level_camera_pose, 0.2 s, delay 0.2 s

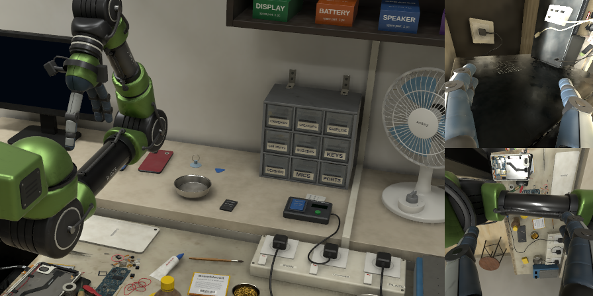R -251 502 1164, 0 100 0, 27 0 96, 126, tips 0 -75 146, 12 74 147, -12 74 147. L -636 1010 1534, 22 54 81, -15 84 -52, 126, tips 0 75 145, 12 -74 147, -12 -74 147. Camera 1674, 1 42 91, 100 -3 0
R437626541500600500527500596126t500500500i500500500m500500500 L341753634522554581485584448126t500500500i500500500m500500500

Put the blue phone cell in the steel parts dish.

R437618541 L341746634
